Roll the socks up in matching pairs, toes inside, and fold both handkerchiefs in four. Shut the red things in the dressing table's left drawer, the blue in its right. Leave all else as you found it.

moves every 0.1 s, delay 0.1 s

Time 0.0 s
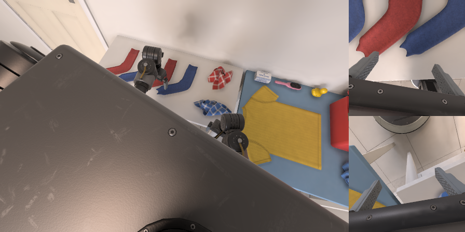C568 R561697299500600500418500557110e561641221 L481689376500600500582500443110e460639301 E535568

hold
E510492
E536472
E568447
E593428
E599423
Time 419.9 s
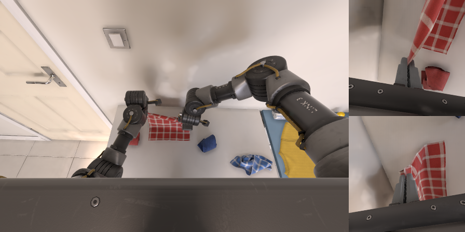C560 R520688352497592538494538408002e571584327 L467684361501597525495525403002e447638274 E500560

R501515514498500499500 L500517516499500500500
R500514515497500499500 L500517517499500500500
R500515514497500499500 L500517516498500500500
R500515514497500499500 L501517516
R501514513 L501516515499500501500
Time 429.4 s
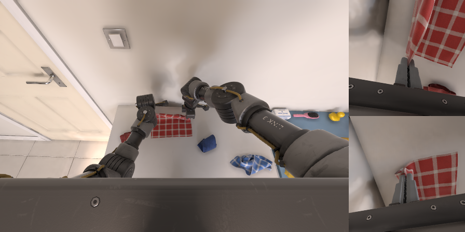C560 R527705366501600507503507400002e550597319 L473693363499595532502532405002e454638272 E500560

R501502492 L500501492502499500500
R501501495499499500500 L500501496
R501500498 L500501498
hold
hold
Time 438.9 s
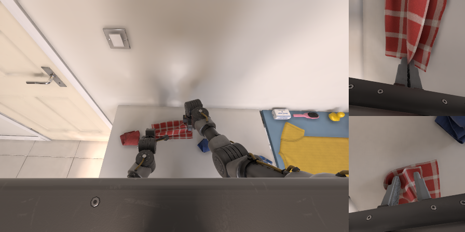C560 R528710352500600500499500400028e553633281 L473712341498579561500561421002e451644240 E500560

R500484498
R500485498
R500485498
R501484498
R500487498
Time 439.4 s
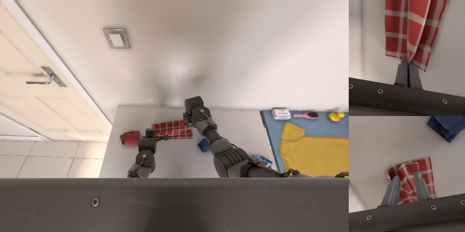C560 R528702351500600500499500400028e554634278 L473712342498579561500561421002e451644240 E500560

R500491499
hold
R500498500
hold
hold
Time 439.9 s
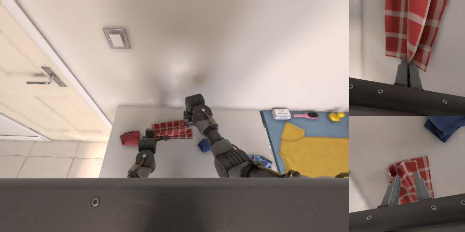C560 R528698350500600500499500400028e555635278 L473712341498579561500561421002e451644240 E500560

R501498497502502501503 L501493500501501501500
R502495494504504502504 L502485501501503501500
R502492491506506503500 L504477502502504501500
R502489488508508504506 L505472503503505501500
R502488487509509504500 L506471503503505501500
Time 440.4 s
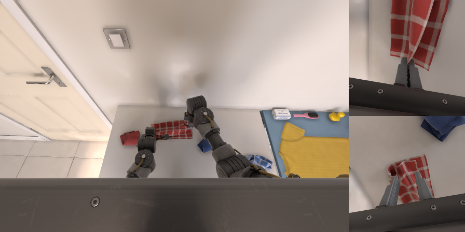C560 R529695347496600509491508401034e557639269 L475703342500577564494564423002e449644238 E500560

R502488488509509504500 L506471503503505501500e498500496
R501489489509508505500 L506473503503506502500e499500497
R501490489509508505503 L505475503503506503500
R501490489509509504500 L505475503504508505500
R500491489509509504500 L505476503505511507500
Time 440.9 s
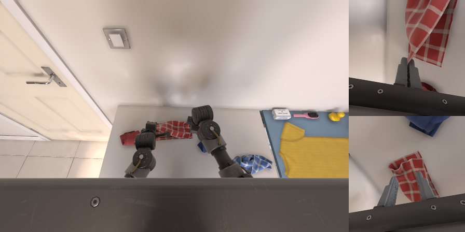C560 R529690341491597525475522406037e563643255 L477690344504574567485567427002e446644237 E500560

R500492489509509505500 L505478503505512509500
R500493490508509505503e511503480 L505479503505512509500
R499494491508508506500e506502479 L505479502505512509500
R498495491508507507500e501502475 L505480502505512509500
R497496491508507508500e491501470 L505480502505512509500
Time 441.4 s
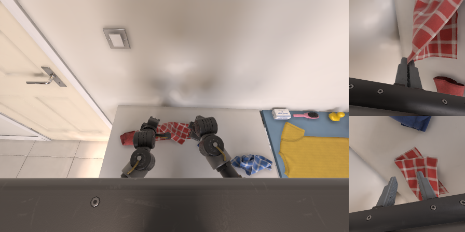C560 R529686336487590541458533415040e568644242 L480678345508568573459568440002e440645239 E500560

R496496492507506509500e482499467 L505481502505511509500
R496495491507506509500e479497465 L505481502505511509500
R496495491507506510503e480495466 L506481502505512509500
R495496491507506510500e483494469 L505481503505512509500
R494496492507506510500e486494473 L505482502505512509500
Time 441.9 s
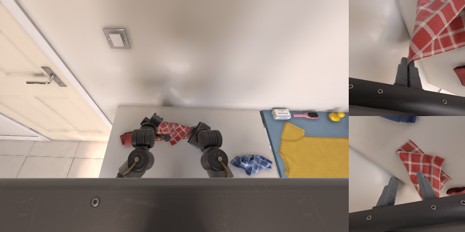C560 R527683331478581554443535425043e558643225 L483668346513563577436564458002e435644243 E500560

R494496492507506510500 L505482502505512509500
R493495492507506510500 L505482502505512508500
R492495492507506510500 L505481502505512508500
R491495492507506510504 L505481502505512509500
R492495492507506510500 L505480502506512509500
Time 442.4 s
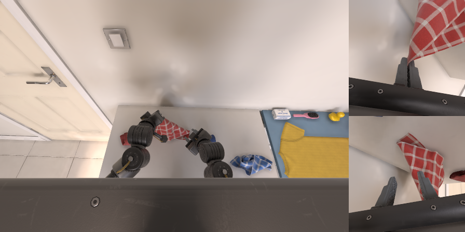C560 R523681327471569566429532437043e554640213 L486658347520558579420556479002e428643248 E500560

R491496492507506510500e503495483 L505480503508511509500
R491496493507506510500 L505480502509510509500
R490496493507505510500 L504480502509510509500
R489496493507505510500e502496487 L505480502508510509500
R488496494507506510503e506498490 L504480503508510509500
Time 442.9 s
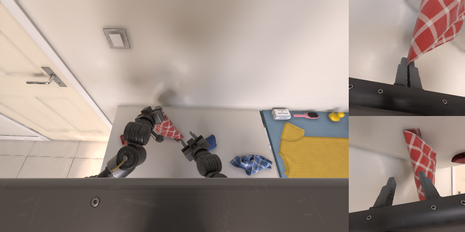C560 R518679323468554578418525448047e554637205 L488648348526551582409542503002e423642253 E500560

R489497494507506510500e503497490 L504479503509510509500
R489496494507506509500e500497492 L505480502509510508500
R487496494507506509500e498496493 L505480502509510508500
R486497494507506510500e498497495 L504480502508509509500
R486497494507506510500e500499498 L504480502508510509500
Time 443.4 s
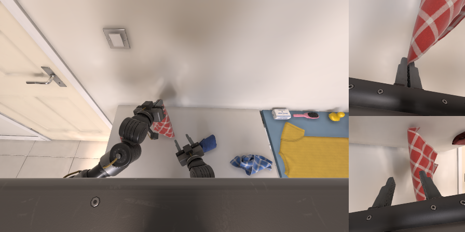C560 R512677320469538587409516461050e555636202 L490637350534542584406525526002e417640259 E500560

R487497495507506510503e501501500 L504480502509510509500
R486497495507506510500e500501502 L504480502509510509500
R486497496507505509500e498501504 L504481502508509508500
R488498497506504507500e497501504 L503485501507508507500
R491498497504503506500e496501504 L502489500505506505500
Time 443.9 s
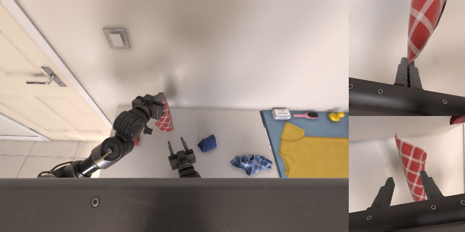C560 R505675318473521594404503472053e554636203 L492627351542536583410504543002e409635266 E500560

R496499498502502503500e498500502 L502494500
Re499500501 L501498500501501501500
R500500500 L501500500500501500500
hold
hold
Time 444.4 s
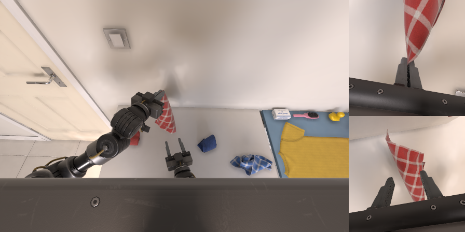C560 R503675317475517595403501474053e553636203 L493625351545534583412500548002e407634268 E500560

hold
hold
hold
hold
hold
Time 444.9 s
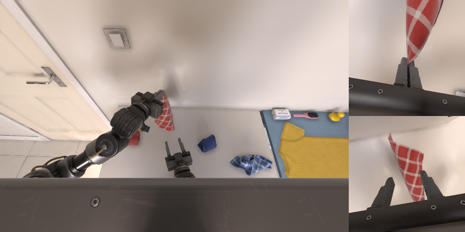C560 R503675317474517595403501474053e553636203 L493625351545534583412500548002e407634268 E500560

hold
hold
hold
hold
hold
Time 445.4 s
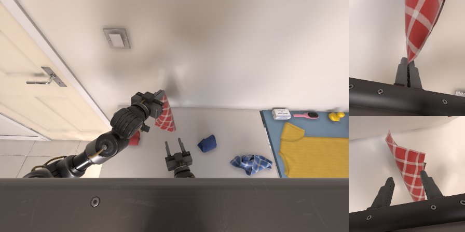C560 R503675317474518595403501474053e553636203 L493625351545534583412500548002e407634268 E500560

hold
hold
hold
hold
hold
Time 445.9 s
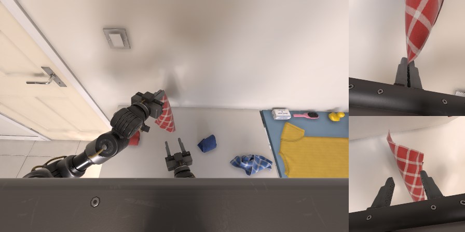C560 R503675317474518595403501474053e553636203 L493625351545534583412500548002e407634268 E500560

hold
hold
hold
hold
hold
hold
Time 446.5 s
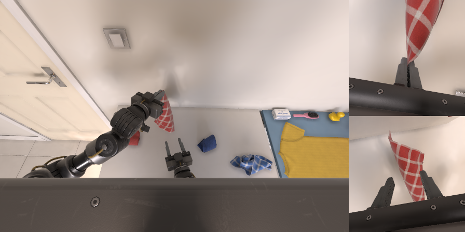C560 R503675317474518595403501474053e553636203 L493625351545534583412500548002e407634268 E500560

hold
hold
hold
hold
hold
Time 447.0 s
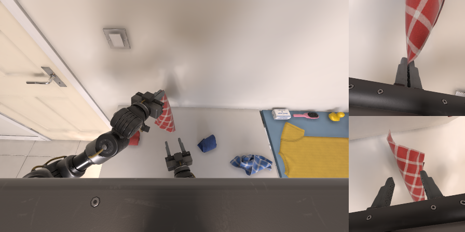C560 R503675317474518595403501474053e553636203 L493625351545534583412500548002e407634268 E500560

hold
hold
hold
hold
L500499500498498498500
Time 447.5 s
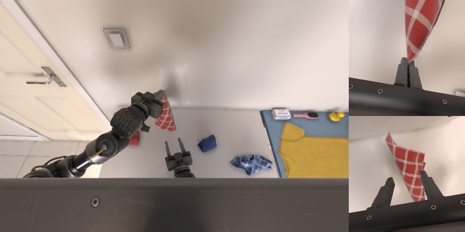C560 R503675317474518595403501474053e553636203 L493625351545534583412500548002e407634268 E500560

L500499500496496494500
L500500500494495491500
L499500501492494488500
L499500501491493487500
L499500501491492487500
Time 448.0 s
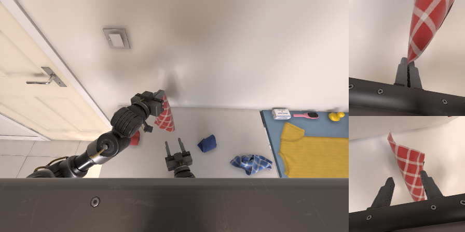C560 R503675317474518595403501474053e554636203 L492625351542537583410524536002e409635268 E500560

L499500500490492487500
L500500500490492487500
L500500500491493487500
L499501501491493487500
L498501501491492487500
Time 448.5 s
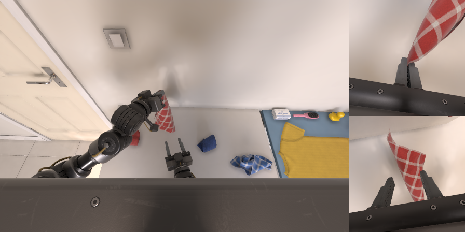C560 R503675317474517595403501474053e553636203 L492625351541541582414547519002e412636268 E500560

L499500500490492487500
L500500500490493487500
L500500501491493487500
L499501500491493487500
L499500500490492487500
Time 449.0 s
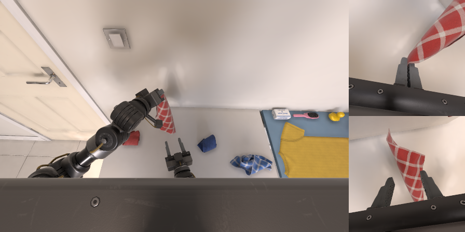C560 R503675317474518595403501474053e553636203 L492625351540546579427568497002e411634271 E500560

L500500500490493487500
L500500500491493487500
L500501500491492487500
L500501499491492487500
L500500500491492487500
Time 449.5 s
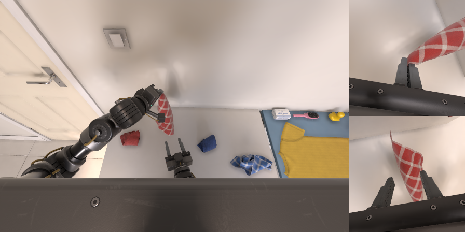C560 R503675317474518595403501474053e553636203 L491625352540549577447581475002e408631275 E500560

L499501500491491488500
L499501500491490488500
L500501500491490488500e509500507
L500500500491490488500e512500509
L500501501491490488500e517501510
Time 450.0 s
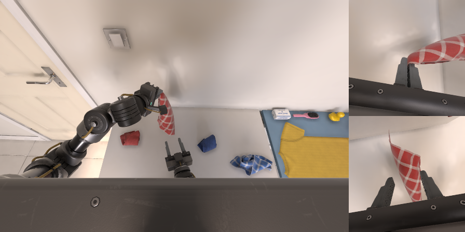C560 R503675317475518595403501474053e553636203 L491625352538553576472585455002e411631279 E500560

L500502500491490488500e522502511
L500502500491490488500e526500515
L500502501491490488500e519492525
L501502501491490488500e499476539
L500502501491490488500e477457551
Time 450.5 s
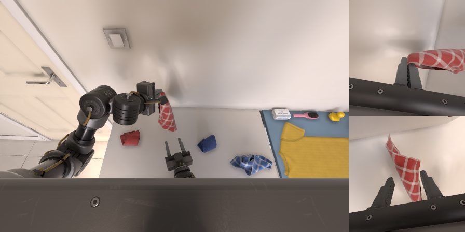C560 R503675317475517595403501474053e553636203 L491624352536556574504579439002e418627290 E500560

L498503502491490489500e469448551
L496503502490489489500e475451543
L497503501490490488500e485459529
L499502500490490488500e490470521
L499501500491490488500e494477516
